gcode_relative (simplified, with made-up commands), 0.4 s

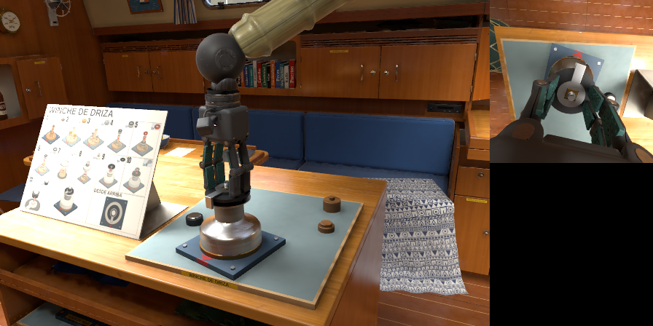R 839 -79 159, 1 2 -100, 98 -19 0, 54. Base. Camera 446 522 435, 48 -82 -32, -87 -49 -5

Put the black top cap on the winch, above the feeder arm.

G91 G1 X22.1 Y-9.9 Z31.7 A-0.1 B-0.2 C2.4 S53.8
